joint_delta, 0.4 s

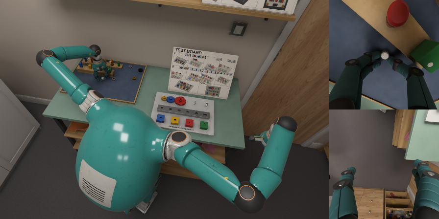R joints 104 141 -70 109 115 -98 -30, 272 -555 1013, 0 0 -100, 89 46 0, 126, tips 0 -75 146, 12 74 147, -12 74 147. L joints 69 115 -61 107 -73 68 -21, 404 507 827, 0 -1 -100, 84 -55 0, 14, tips 0 16 145, 12 -15 146, -12 -15 147. Torso joints 373. Base. Camera -286 -327 1824, 54 25 -80, 49 -87 5

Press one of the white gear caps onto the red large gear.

Ri500500500m500500500 L497510498514502492504490t500493497i500506498m500505498
